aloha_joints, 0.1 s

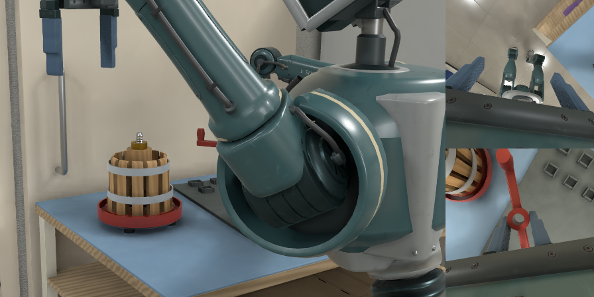R joints 69 85 -60 88 -91 78 -3, 465 -541 172, 36 2 -93, 9 -100 1, 32. L joints 151 25 -119 87 -38 98 -129, 398 125 415, 0 0 -100, 0 -100 0, 110. Torso joints 396. Base. Camera -174 894 508, 41 -89 -22, -91 -42 2
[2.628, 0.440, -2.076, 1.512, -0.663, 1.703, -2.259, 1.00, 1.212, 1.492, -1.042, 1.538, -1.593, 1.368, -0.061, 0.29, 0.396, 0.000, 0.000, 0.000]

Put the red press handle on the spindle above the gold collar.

[2.627, 0.442, -2.077, 1.515, -0.664, 1.701, -2.259, 1.00, 1.350, 1.313, -1.074, 1.439, -1.630, 1.472, -0.126, 0.01, 0.397, 0.000, 0.000, 0.000]
